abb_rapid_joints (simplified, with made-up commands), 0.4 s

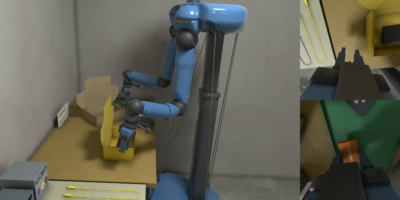R joints 31 6 90 0 -96 -37, 420 -420 47, 0 0 -100, 10 -100 0, 51. L joints 43 -3 113 9 -100 -60, 372 439 124, 22 0 -97, -33 -94 -8, 29. Torso joints 747. Base. Camera 279 1583 798, -2 -94 -34, -100 0 4
T_ROB_R: MoveAbsJ [31.0,6.1,89.9,-0.1,-95.8,-36.5], v10, fine, tool0;
T_ROB_R: g_MoveTo 50.8;
T_ROB_L: MoveAbsJ [42.8,-3.0,113.1,8.9,-100.5,-60.4], v10, fine, tool0;
T_ROB_L: g_MoveTo 29.2;
Set_torso [747.0];
Set_base [0.0,0.0,0.0];

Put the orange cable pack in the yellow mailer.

T_ROB_R: MoveAbsJ [24.0,2.4,105.5,0.1,-108.0,-37.9], v300, fine, tool0;
T_ROB_R: g_MoveTo 48.6;
Set_base [0.1,-0.1,0.0];
